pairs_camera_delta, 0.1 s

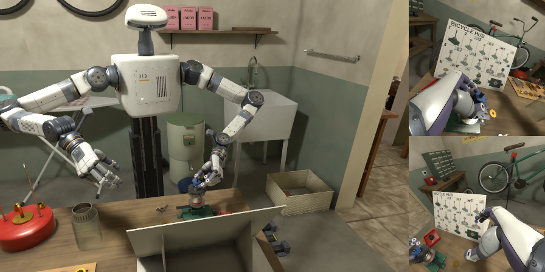R -270 118 767, 67 57 49, 31 38 -87, 80, tips 15 -1 124, 24 94 125, 6 94 125, -10 40 66, -21 39 59. L -23 183 970, -74 65 -18, -49 -35 80, 14, tips 18 -25 125, 16 -64 124, 7 -45 63, -10 -43 56, -22 -42 51. Base. Camera 1470, 1 -92 -40

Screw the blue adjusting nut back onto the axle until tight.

R: position x=+0 y=+0 z=+0 grip=-1 thumb thumb_x=+0 thumb_y=+0 thumb_z=+0 index index_x=+0 index_y=+0 index_z=+0 middle middle_x=+0 middle_y=+0 middle_z=+0 ring ring_x=+0 ring_y=+0 ring_z=+0 little little_x=+0 little_y=+0 little_z=+0 | L: position x=+1 y=-8 z=-2 rotation rx=+0.1 ry=+0.2 rz=+0.1 grip=+11 thumb thumb_x=-1 thumb_y=+7 thumb_z=-1 index index_x=+0 index_y=-11 index_z=+1 middle middle_x=+0 middle_y=+2 middle_z=+5 ring ring_x=+0 ring_y=+2 ring_z=+3 little little_x=+0 little_y=+2 little_z=+3 | base forward=+0 left=+0 turn_left=+0.0
